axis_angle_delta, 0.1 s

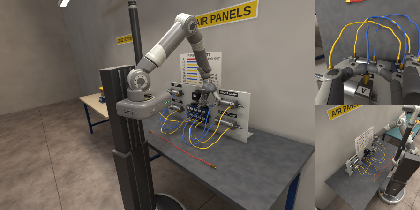R 295 491 265, 24 -8 -97, -92 29 -26, 0, tips 0 -11 158, 30 108 170, 0 7 160, -30 108 170. Base. Camera 689 -680 701, -58 75 -31, 81 58 -10

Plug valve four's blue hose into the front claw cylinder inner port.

position: 0.2 0.8 0.1; rotation: 0.87 -0.22 0.43 0.2; thumb: 0.0 1.6 -1.1; index: 0.0 0.0 0.0; middle: 0.0 -2.6 -2.0; ring: 0.0 -0.6 0.4
base: 0.0 0.0 0.0
